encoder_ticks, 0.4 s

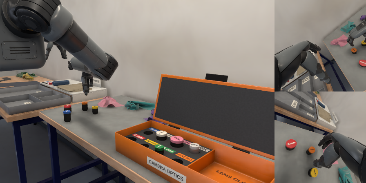R joints 53 7 -71 85 35 -58 28, 479 235 127, 0 0 -100, 51 86 -1, 55, tips 17 11 124, 27 83 125, 6 82 125, -13 40 66. L joints -29 59 40 135 67 -78 15, 408 455 318, 1 1 -100, -100 1 -1, 96, tips 17 13 122, 29 -106 123, 6 -107 125, -18 -107 121. Torso joints 791. Camera -159 -885 397, 67 71 -21, 73 -68 0
2653,2122,1242,3013,2450,1391,2363,55,17,11,124,27,83,125,6,82,125,-13,40,66,1719,2716,2509,3588,2816,1156,2217,96,17,13,122,29,-106,123,6,-107,125,-18,-107,121,791

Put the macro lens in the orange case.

2689,2032,1182,2843,2462,1493,2378,55,17,11,124,27,83,125,6,82,125,-13,40,66,1719,2717,2507,3589,2814,1157,2219,96,17,13,122,29,-106,123,6,-107,125,-18,-107,121,792
